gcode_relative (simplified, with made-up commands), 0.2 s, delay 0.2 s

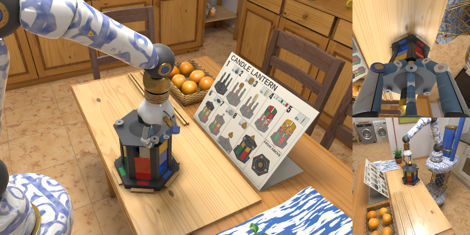R 452 -112 204, 5 11 -99, -65 76 5, 23, tips 0 -19 145, 17 9 146, -18 10 146. Base. Camera -13 -537 763, 63 48 -61, 62 -78 3

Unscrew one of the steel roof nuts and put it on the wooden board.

G91 G1 X0.7 Y-0.1 Z5.5 A0.3 B1.1 C-21.3 S22.8
